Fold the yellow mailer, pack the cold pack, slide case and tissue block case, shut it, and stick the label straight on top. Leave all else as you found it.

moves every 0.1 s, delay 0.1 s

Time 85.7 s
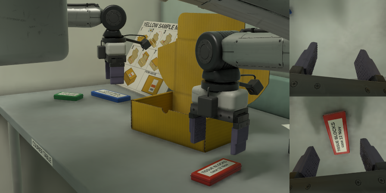C513 R534572443500600500572500431081e565513369 L477559559500600500516500401083e397508543

R500515500 L495506531500519500500
L496506532500520500500
L496506532501520500500
L496506532501520499500
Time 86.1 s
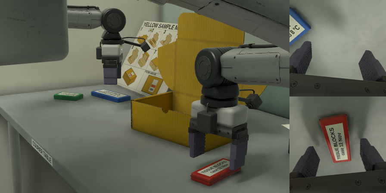C513 R534576443500600500572500431081e565515368 L475562573500600500487500401094e399508544

L495506532500520499500
L495506533500519500500
L496506532501519500500
L496506532501520500500
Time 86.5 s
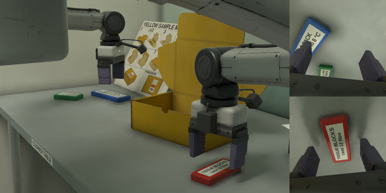C513 R534576443500600500572500431081e565515368 L473565587500600499459499409094e404508544

L495506531501520500500
L496507530501520500500
L496508526501520500500
L497511523500518500500
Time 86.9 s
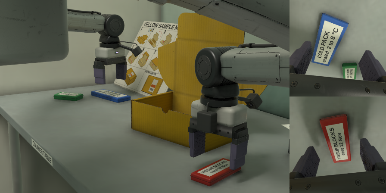C513 R534576443500600500572500431081e565515368 L471568600500600500431500427094e412509544

L498518519500512500500
L499524515
L499518508
hold
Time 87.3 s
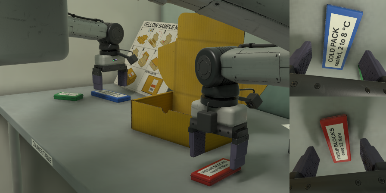C513 R534576443500600500572500431081e565515368 L470576606500600499426500433094e422511543

hold
hold
hold
hold
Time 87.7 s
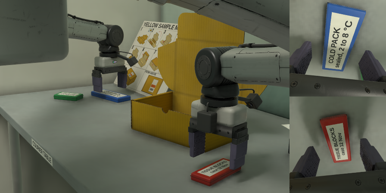C513 R534576443500600500572500431081e565515368 L470576606500600500426500432094e422511543

L501500500
R501500501 L501500500
hold
hold
hold
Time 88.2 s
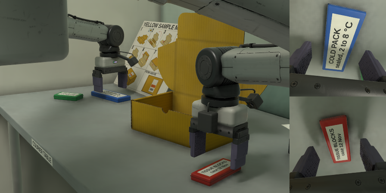C513 R535576443500600500572500431081e565515369 L471576606500600500426500432094e422511543

L500508500500500500460
L499515501500500500460
L500515500500500500460
L500511500
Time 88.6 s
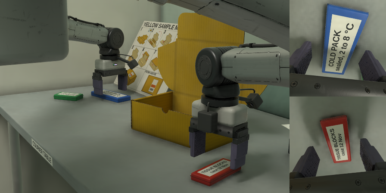C513 R535576443500600500572500431081e565515369 L470580606500600499426500432093e425513542

L500506500500500500460
L500502500500500500460
L500500500500500500460
L500500500500500500460
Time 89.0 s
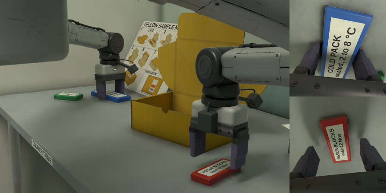C513 R535576443500600500572500431081e565515369 L471582606500600499426500432058e426514541

L499500500500500500490
L500498500500500500490
L500489500500500500490
L501477499
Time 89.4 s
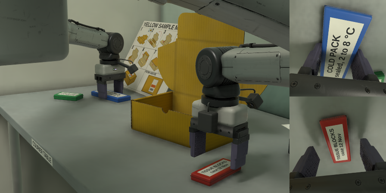C513 R535576443500600500572500431081e565515369 L471580606500600499426500432057e425513542

L501468490e471486508
L503465477500499500500
L505473461
L507482450
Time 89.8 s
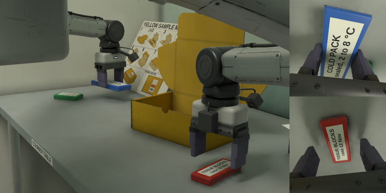C513 R534576443500600500572500431081e565515369 L471568599500600501427501432057e410508544

L508488445
L508488446
L508489447
L509489446
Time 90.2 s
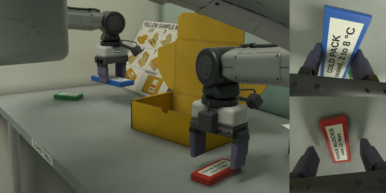C513 R535576443500600500572500431081e565515369 L474562576500600501427501432057e399506544

L511490445499499500500
L513490446
L518491449
L524492451e520507501
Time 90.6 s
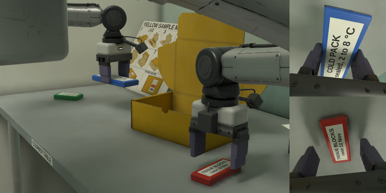C513 R534576443500600500572500431081e565515369 L480558551500600500428501431057e399507544

L531494453e529510500
L535496456e536513498
L539498460
L542499464500499500500
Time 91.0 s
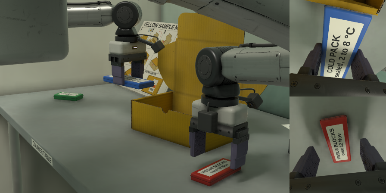C513 R535576443500600500572500431081e565515369 L494556532500600500428500431057e413513543

L544499466
L544499466
L544500466
L543499467
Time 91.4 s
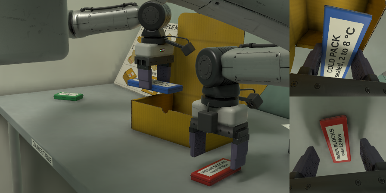C513 R535576443500600500572500431081e565515369 L510556519500600500428500430057e434518537

L538499471
L531500477
L517500487
hold
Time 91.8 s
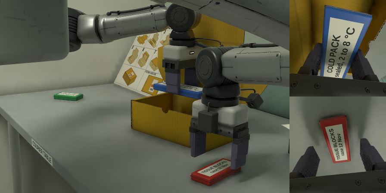C513 R535576443500600500572500431081e565515369 L525556507500600500428500430057e448520531

L500499501
hold
L501502500
L500515500
